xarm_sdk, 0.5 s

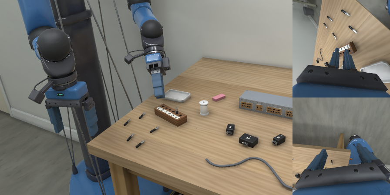R 405 -333 110, 4 -1 -100, -88 -47 -3, 94. L 390 -17 71, 50 -43 -75, -44 62 -65, 17. Camera 1086 -644 539, -69 57 -45, 67 73 -12
right.set_servo_cartesian([404.6, -333.1, 110.2, -178.4, -1.7, -62.2])
right.set_gripper_position(850)
left.set_servo_cartesian([389.5, -17.0, 71.1, -139.1, 6.8, -138.6])
left.set_gripper_position(154)

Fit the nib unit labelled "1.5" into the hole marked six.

right.set_servo_cartesian([404.5, -332.9, 110.5, -178.4, -1.7, -62.2])
left.set_servo_cartesian([357.6, -24.1, 65.7, -151.2, -33.1, -106.3])
